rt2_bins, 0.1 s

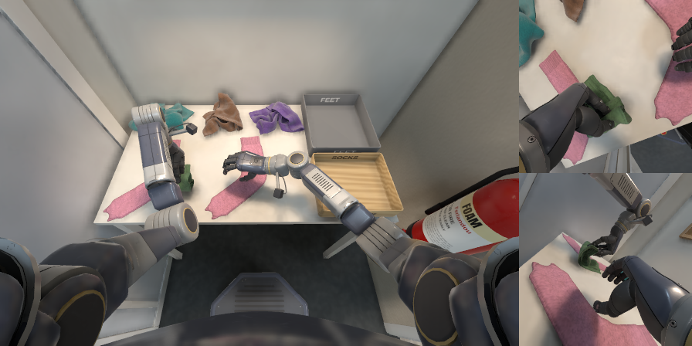R 494 89 865, 12 56 -82, 17 80 57, 50, tips 15 14 125, 21 79 126, 4 79 125, -13 80 122, -27 82 110. L 478 277 876, -66 -6 -75, -75 -7 66, 6, tips 14 -30 126, 21 -49 125, 4 -53 124, -12 -49 122, -27 -49 109. Base. Head 0 58. Camera 103 0 1508, 53 0 -85, 0 -100 0

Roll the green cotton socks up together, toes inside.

0 128 128 128 128 128 128 122 128 128 128 128 128 128 128 128 128 128 128 128 128 128 128 131 129 129 128 129 128 254 128 128 128 128 128 128 128 128 128 128 128 128 128 128 128 128 128 128 128 128
